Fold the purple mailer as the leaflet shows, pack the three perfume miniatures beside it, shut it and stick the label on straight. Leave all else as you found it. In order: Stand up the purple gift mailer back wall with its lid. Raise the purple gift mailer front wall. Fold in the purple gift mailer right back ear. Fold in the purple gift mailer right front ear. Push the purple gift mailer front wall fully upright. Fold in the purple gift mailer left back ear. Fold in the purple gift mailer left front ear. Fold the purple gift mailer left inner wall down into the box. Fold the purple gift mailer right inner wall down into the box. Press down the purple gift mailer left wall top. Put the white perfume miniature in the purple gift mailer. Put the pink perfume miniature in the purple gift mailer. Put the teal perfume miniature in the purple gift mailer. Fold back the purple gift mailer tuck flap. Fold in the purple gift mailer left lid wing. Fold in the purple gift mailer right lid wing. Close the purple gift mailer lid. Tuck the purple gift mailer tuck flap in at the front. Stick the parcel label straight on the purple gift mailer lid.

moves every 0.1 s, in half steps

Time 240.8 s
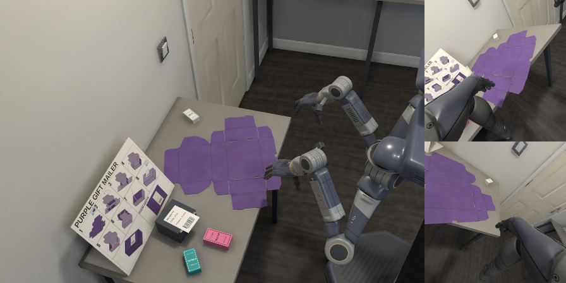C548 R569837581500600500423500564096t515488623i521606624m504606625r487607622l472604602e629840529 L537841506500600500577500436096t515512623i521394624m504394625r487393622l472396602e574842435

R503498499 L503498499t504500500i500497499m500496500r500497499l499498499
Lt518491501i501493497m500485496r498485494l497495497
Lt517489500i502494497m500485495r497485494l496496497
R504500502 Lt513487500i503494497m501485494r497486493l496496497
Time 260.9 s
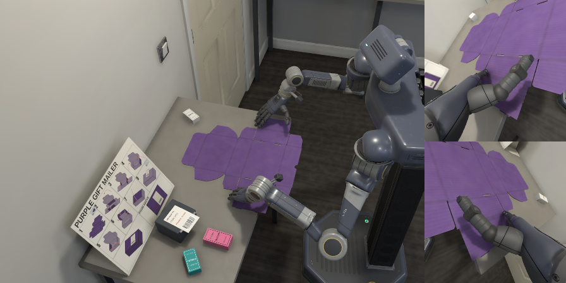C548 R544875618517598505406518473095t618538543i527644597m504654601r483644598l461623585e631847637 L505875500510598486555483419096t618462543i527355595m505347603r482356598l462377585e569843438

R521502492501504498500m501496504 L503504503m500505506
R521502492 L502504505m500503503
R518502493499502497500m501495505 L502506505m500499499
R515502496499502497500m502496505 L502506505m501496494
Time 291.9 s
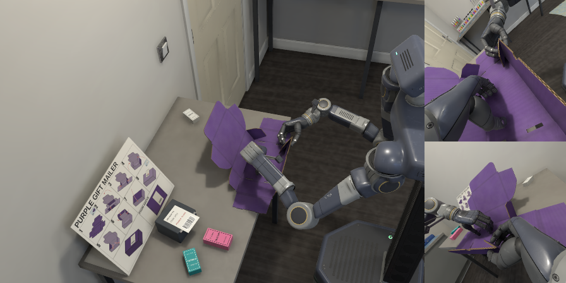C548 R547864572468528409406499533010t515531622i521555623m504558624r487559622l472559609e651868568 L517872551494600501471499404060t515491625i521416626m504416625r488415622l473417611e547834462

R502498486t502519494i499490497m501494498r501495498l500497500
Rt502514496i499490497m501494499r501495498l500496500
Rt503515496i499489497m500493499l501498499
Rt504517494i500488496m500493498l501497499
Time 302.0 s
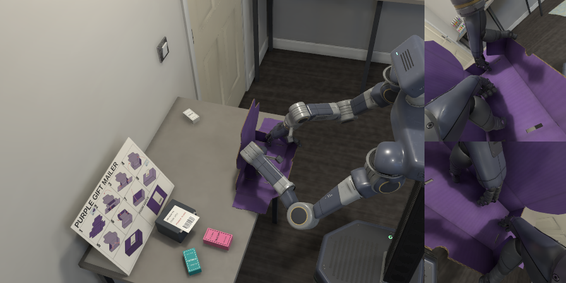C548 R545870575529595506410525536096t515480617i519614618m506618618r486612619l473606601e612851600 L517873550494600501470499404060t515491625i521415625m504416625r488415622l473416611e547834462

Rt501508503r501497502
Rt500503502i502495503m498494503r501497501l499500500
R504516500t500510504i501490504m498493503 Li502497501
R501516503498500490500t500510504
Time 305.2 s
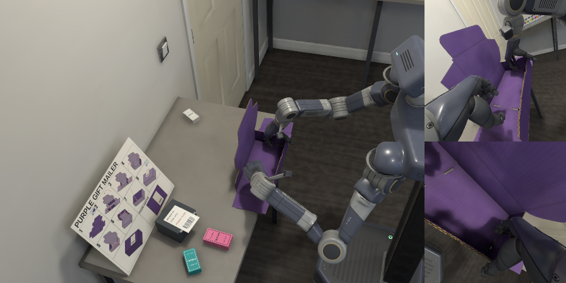C548 R540869577538592502413535534082t514494624i520589626m506592625r486588622l472591608e605846600 L516856525510594533529529409043t515482624i521425626m504423626r488423622l473421609e569848439

Rt501503501i501504500 L463498464516454468500
Rt501504501m498501500 L457502474512454468500
Rt501504501 L452506481510452467500
Ri501505500 L449510482508450466500
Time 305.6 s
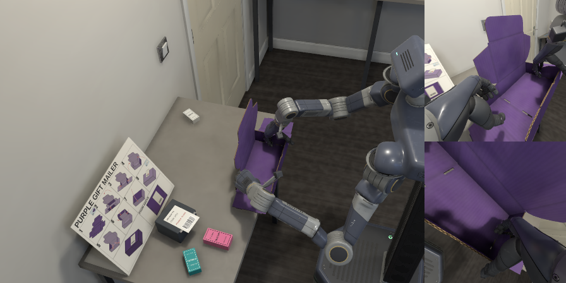C548 R540869577538592502413535534084t514492624i520589626m506592625r486588622l472591608e605846600 L507856518518585549565527429044t515483624i521424626m504424625r488423622l473421609e574852439

Rt501503501m498502500 L448510484507450468500e501498498
L447508486507452468500
L448510484505452467500
L450510485505450467500
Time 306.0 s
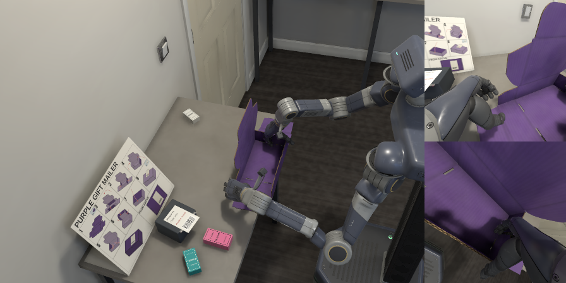C548 R540869577538592502413535534085t514490624i520589626m506592625r486588622l472591608e605846600 L494858514518577561593507464044t515483624i521424626m504424625r488423622l473421609e573851439

Rt501506501i501505499m498501500 L463506490506462476500
Ri501504499 L483502499503484488500
hold
Ri501505500
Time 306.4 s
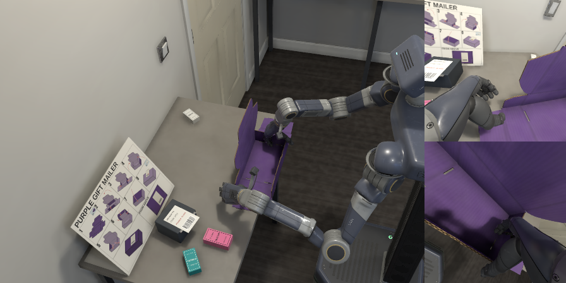C548 R540869577538592502413535534082t514493624i520589625m506592625r486588622l472591608e605846600 L491858514516574565597500476044t515483624i521424626m504424625r488423622l473421609e572850440

Rt501502501 L502502501
Rm498502500
Rt501502501 L491502505500498500500
Rt501503501 L457508518502488501500
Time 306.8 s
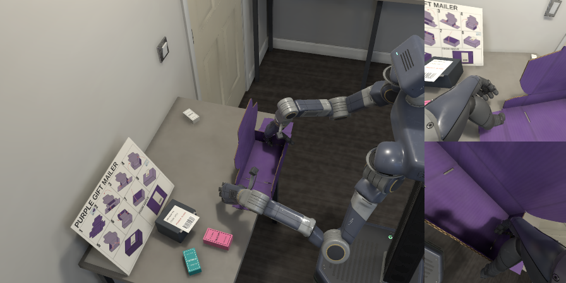C548 R540869577538592502413535534084t514491624i519589626m506592625r486588622l472591608e605846600 L489858514515574566597500477044t515483624i521424626m504424625r488423622l473421609e572850440

L429514532505480498500
L436522553505486493500
L465524561507496490500e461482529
Rt501503501i502506500 L515516546513502490500e501506513
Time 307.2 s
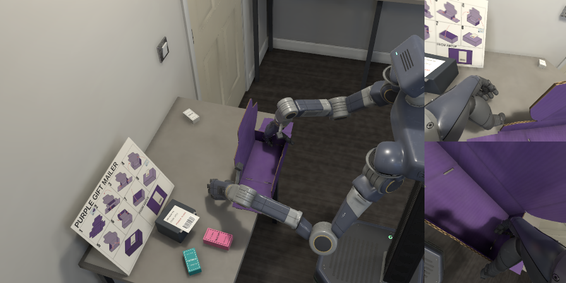C548 R540869577538592502413535534084t514491624i519589626m506592625r486588622l472591608e605846600 L478862523513571570599496485044t515483624i521424626m504424625r488423622l473421609e563847446

L557510525523508493500e542534503
L571508518536514492500e563548506
L565510522545518491500e558544517
L553512534549522489500e539532526
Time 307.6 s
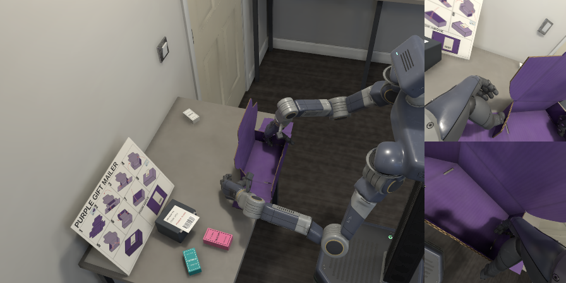C548 R540869577538592502413535534085t514490624i520589626m506592625r486588622l472591608e605846600 L493863530526546585596496472042t515481624i521424626m504424625r488423622l473421609e574855448

L540510539544522489500e518518528
L522506525527514494500t500503501
L507502510
Ri501506499 L501500503
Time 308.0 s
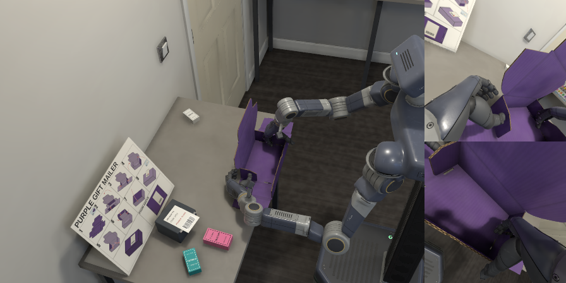C548 R540869577538592502413535534085t514490624i520589626m506592625r486588622l472591608e605846600 L497864534535531588593498464044t515483625i521424626m504424625r488423622l473421609e576858452

hold
Lt501501500
hold
L498502504
Lt501500499
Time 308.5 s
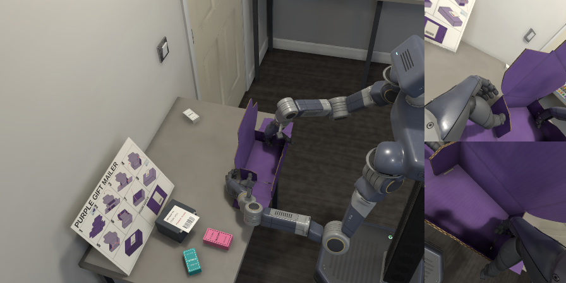C548 R540869577538592502413535534086t514490623i520589626m506592625r486588622l472591608e605846600 L497864534535531588593498464046t515484625i521424626m504424625r488423622l473421609e576857452

hold
hold
Lt501499500
L502502505t500495500i500506500m500505500r500505500l500506500
L506502511503500499500
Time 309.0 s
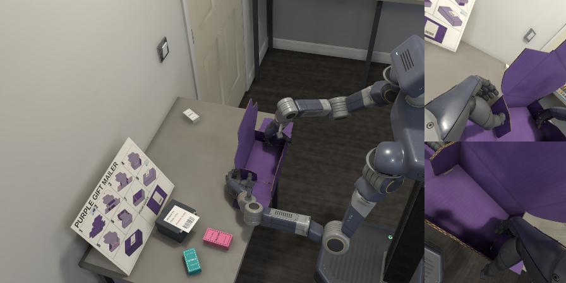C548 R540869577538592502413535534086t514490623i520589626m506592625r486588622l472591608e605846600 L498864535535531588593498464041t515482624i521427626m504427625r488425622l473424609e576858452

L508502517504502500500t500495500i500506500m500505500r500505500l500506500
L508502517504502500500t500496500i500506500m500505500r500505500l500506500
L508502517504500500500t500496500i500506500m500505500r500505500l500506500
L508502517503500499500t500496500i500501500m500505500r500505500l500505500
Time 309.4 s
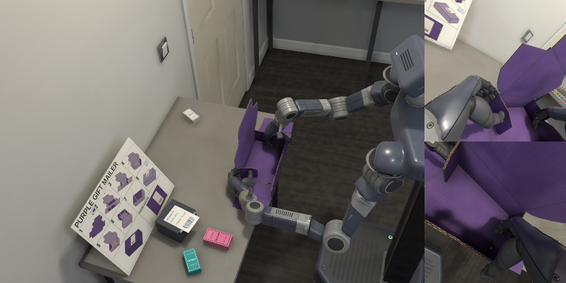C548 R540869577538592502413535534086t514490623i520589626m506592625r486588622l472591608e605846600 L499864538536527589593499463032t515478624i521432626m504432626r488432622l473432609e577858454

L509502519503500499500t500496500m500499500r500505500l500505500
L508500521t500496500r500501500l500504500
L506500520502500501500t500495500l500504500
L504500521502498501500i500505499m500503499r500502499l500501500
